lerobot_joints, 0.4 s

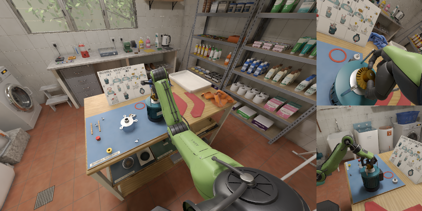R joints 50 14 85 -100 15, 662 -295 213, 0 0 -100, 92 -39 0, 14, tips 11 27 106, 24 68 108, 6 45 66, -10 42 59. Torso joints 696. Base. Head -27 41. Camera 125 -39 640, 67 -35 -65, -46 -89 0
{"j1.pos": 49.5, "j2.pos": 14.4, "j3.pos": 85.4, "j4.pos": -99.7, "j5.pos": 15.2, "grip.pos": 15, "thumb_x.pos": 11.2, "thumb_y.pos": 27.1, "thumb_z.pos": 106.1, "index_x.pos": 24.3, "index_y.pos": 68.1, "index_z.pos": 108.1, "middle_x.pos": 6.5, "middle_y.pos": 44.6, "middle_z.pos": 66.3, "ring_x.pos": -10.3, "ring_y.pos": 42.0, "ring_z.pos": 58.5, "t1.pos": 695.6, "forward.pos": 0.0, "left.pos": 0.0, "turn_left.pos": 0.0, "pan.pos": -27.3, "tilt.pos": 40.7}

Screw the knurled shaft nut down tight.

{"j1.pos": 49.5, "j2.pos": 14.4, "j3.pos": 85.4, "j4.pos": -99.7, "j5.pos": 15.2, "grip.pos": 0, "thumb_x.pos": 10.2, "thumb_y.pos": 39.8, "thumb_z.pos": 104.2, "index_x.pos": 25.7, "index_y.pos": 53.8, "index_z.pos": 104.9, "middle_x.pos": 6.5, "middle_y.pos": 44.6, "middle_z.pos": 68.6, "ring_x.pos": -10.3, "ring_y.pos": 42.0, "ring_z.pos": 60.2, "t1.pos": 695.6, "forward.pos": 0.0, "left.pos": 0.0, "turn_left.pos": 0.0, "pan.pos": -27.4, "tilt.pos": 40.7}
